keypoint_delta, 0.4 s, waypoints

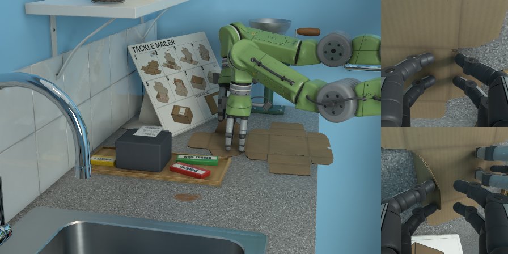R 118 473 1592, -7 92 -38, -15 -39 -91, 24, tips 19 -20 147, 18 20 147, -18 20 147, -18 -20 147. L 134 514 1469, -5 100 1, -15 1 -99, 26, tips 18 21 147, 18 -21 147, -18 -20 147, -18 21 147. Base. Camera 532, 0 30 95, 100 -1 0

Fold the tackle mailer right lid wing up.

R496534493501499495502502503t499501499i500500500m500499500r500500500 L501520498501500513497501483t500497500i500503501m500500500r500500500 B500500500
